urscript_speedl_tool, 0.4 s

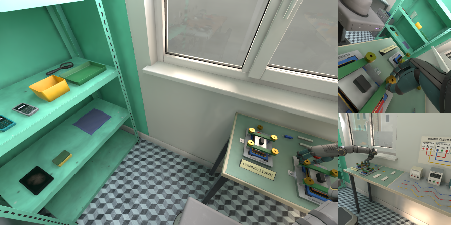R 553 529 244, 0 100 0, -95 0 32, 19, tips 13 23 105, 18 55 105, 3 54 105. Base. Head 26 45. Camera 593, 0 71 70, 100 0 0

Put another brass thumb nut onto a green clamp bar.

speedl(in_tool([-0.001, 0.003, 0.006, 0.00, 0.00, 0.55]), a=5)
rq_move(242)
set_thumb([0.000, 0.004, -0.002])
set_index([0.001, -0.004, -0.001])
set_middle([0.000, 0.000, 0.000])
set_base([0.000, 0.000, 0.000])
set_head([0.00, 0.00])
